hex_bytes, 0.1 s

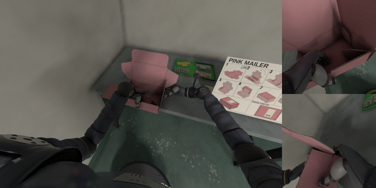R 129 503 429, -96 18 -20, -12 37 92, 96, tips 16 -12 122, 21 106 124, 4 107 125, -13 108 121, -27 101 104. L -7 562 382, 10 98 -16, -27 -13 -95, 57, tips 15 -10 124, 21 -81 125, 4 -83 124, -12 -78 121, -27 -80 110. Base. Head 16 51. Camera 584, 0 78 63, 100 0 0

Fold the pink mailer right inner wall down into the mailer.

82D7F97CF7D681C8DB0008028097F48008008008008008008008008008097F580C800800800800800800695800800800800800800800800800800800800800800800800800800800800
